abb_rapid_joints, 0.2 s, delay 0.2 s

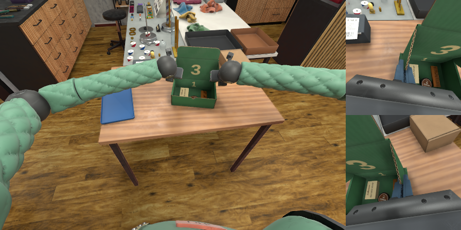R joints 75 59 -91 119 30 -67 79, 799 -294 141, 71 -8 -70, -9 -100 2, 2. L joints 67 26 -80 104 29 -71 62, 847 -71 141, 68 -21 -70, -31 -95 -2, 2. Torso joints 713. Head -5 50. Camera 141 -9 667, 63 -5 -77, -8 -100 0
T_ROB_R: MoveAbsJ [74.7,58.9,-91.4,118.5,30.1,-67.5,79.0], vmax, fine, tool0;
T_ROB_R: g_MoveTo 2.4;
T_ROB_L: MoveAbsJ [66.6,26.2,-79.9,103.9,29.4,-70.8,62.0], vmax, fine, tool0;
T_ROB_L: g_MoveTo 2.4;
Set_torso [712.6];
Set_head [-4.5,50.0];

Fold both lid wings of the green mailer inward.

T_ROB_R: MoveAbsJ [70.0,56.2,-92.6,120.7,10.6,-76.3,95.3], vmax, fine, tool0;
T_ROB_R: g_MoveTo 0.0;
T_ROB_L: MoveAbsJ [61.2,24.9,-80.7,106.5,8.4,-74.1,76.4], vmax, fine, tool0;
T_ROB_L: g_MoveTo 0.0;
